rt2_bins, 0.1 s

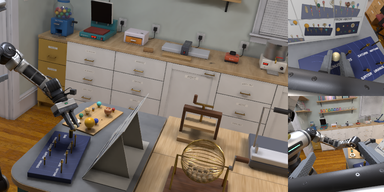R 372 -97 1257, -26 96 -7, 95 27 13, 110. L 572 175 1009, 72 -6 -69, -8 -100 0, 20. Camera 1536 -968 1826, -45 81 -39, 84 53 13

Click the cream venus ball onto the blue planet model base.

0 128 128 128 128 128 128 0 131 128 125 128 128 128 230
